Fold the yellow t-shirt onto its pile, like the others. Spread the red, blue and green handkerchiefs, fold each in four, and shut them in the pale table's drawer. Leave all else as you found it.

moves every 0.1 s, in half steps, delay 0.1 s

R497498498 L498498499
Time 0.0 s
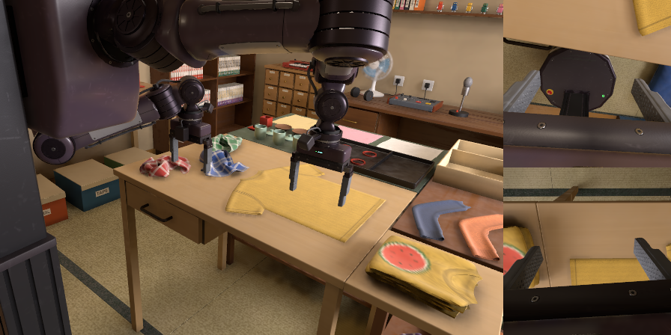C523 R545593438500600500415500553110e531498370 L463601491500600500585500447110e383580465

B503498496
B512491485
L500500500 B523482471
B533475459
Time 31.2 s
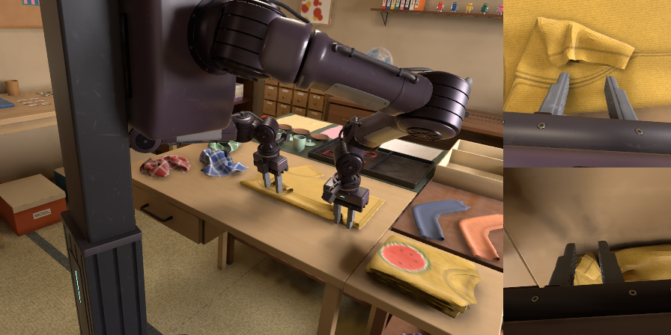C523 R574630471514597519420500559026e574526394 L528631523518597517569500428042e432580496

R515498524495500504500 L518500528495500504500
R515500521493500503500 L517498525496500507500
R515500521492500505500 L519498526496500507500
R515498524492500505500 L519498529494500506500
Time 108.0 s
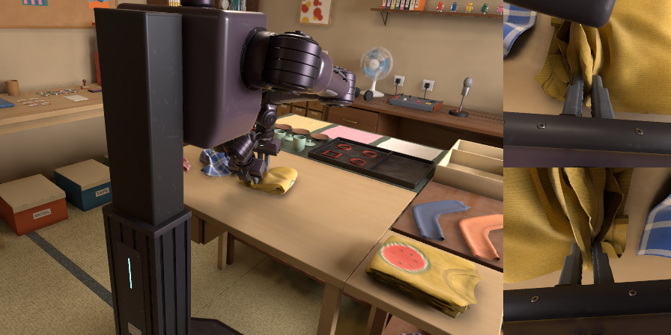C523 R520630559506598517407500536011e561539494 L511629533524577559593500463009e424569549

R506476494501502498500 L506476494499500502500
R506472494 L509474494
R509472494501500498500 L509474494
R510472495 L512472493500500500500
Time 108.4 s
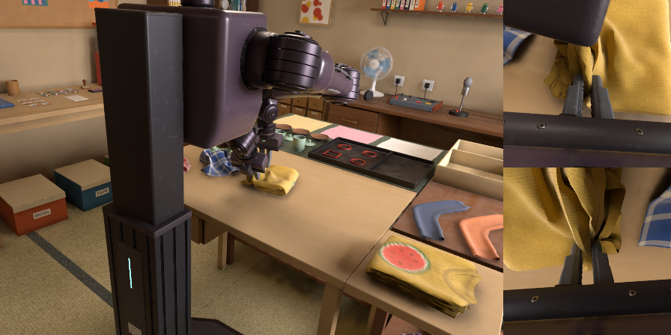C523 R521625559507598517407500537011e563537493 L512624532523578558593500463009e423571547

R512472493 L512472493
R512472493 L513474492
R512474493 L513474494
R513474492 L514474493
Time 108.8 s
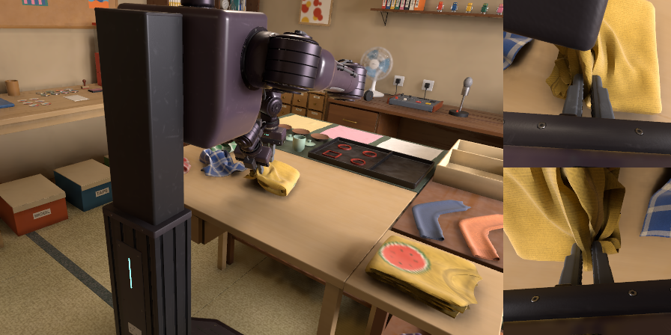C523 R524619558507598517407501537011e566534492 L515618531523578558593500463009e425573545

R514474493e511476498 L514474493
R513476494e510468499 L513476492
R512480493e507472500 L512480493
R512482493e509476497 L512482493
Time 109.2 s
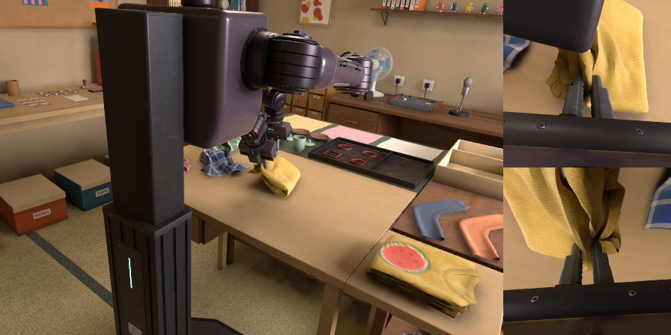C523 R527614557507598517407501537011e569528491 L518613530523578558593500463009e428574544

R512484493e507482497 L510484495
Re504492498
hold
hold
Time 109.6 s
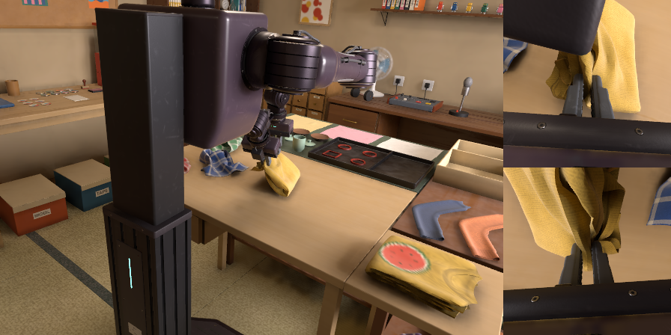C523 R529612556507598517407500537011e570526490 L520611530523578558593500463009e430575543

hold
hold
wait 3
R498494499 L499496497
R499484497e499484502 L499484497e501490496
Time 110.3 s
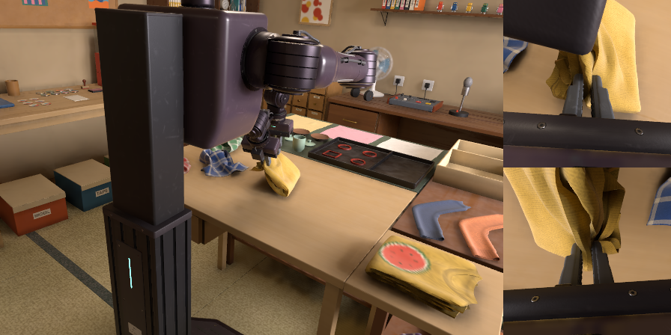C523 R529612556507598517407501537011e570526491 L520611530523578558593500463009e430575543

R499468497e499468502 L499468497e501472496
R499454497e499458502 L499456497e499462497
R499446497e499456502 L499448497e501462496
R498452499e499458502 L498452499e499462497
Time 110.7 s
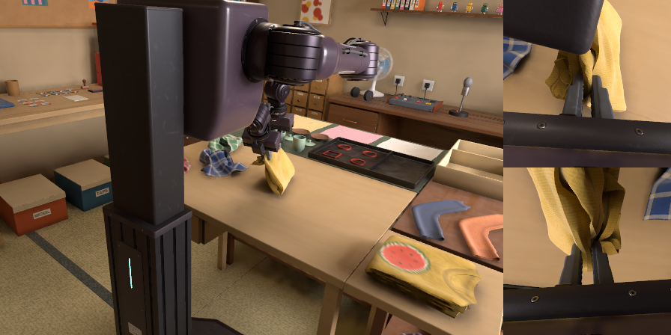C523 R529604556507598517407501537011e570517490 L520603530523578558593500463009e430568543

R498460499e496462502 L498458499e499462497
R499462497e497464501 L498462499e499462497
R499460497e499462502 L499462497e499462497
R499460497e499462502 L499462497e501462498
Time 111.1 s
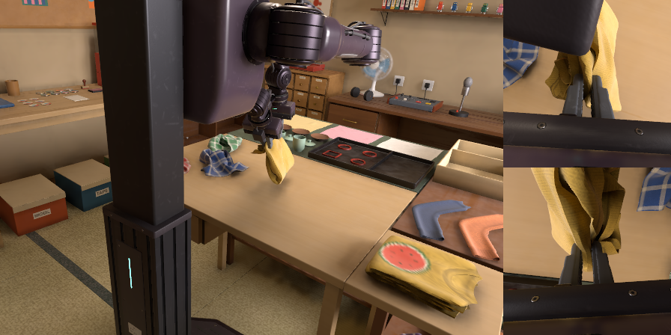C523 R528595556507598517407501537011e570508491 L520594530523578558593500463009e429559542

R498468499e496466502 L499468497e500462500
R498482499e496478502 L499482497e498472499
L498494499
R501500498
